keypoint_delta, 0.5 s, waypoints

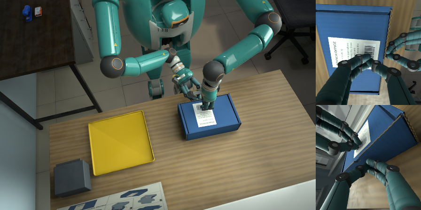R 124 942 548, 53 38 -76, -66 74 -9, 0, tips 0 -5 145, 12 4 146, -12 5 146. L 147 905 488, -1 100 -2, -18 2 98, 0, tips 0 4 144, 12 -3 146, -12 -3 145. Base. Camera 1774, -5 88 48, 100 6 0

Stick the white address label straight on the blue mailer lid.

R501500500t500503499i500498500m500499500 L497506518500499503500499503t500495497i500505498m500505498 B500500500
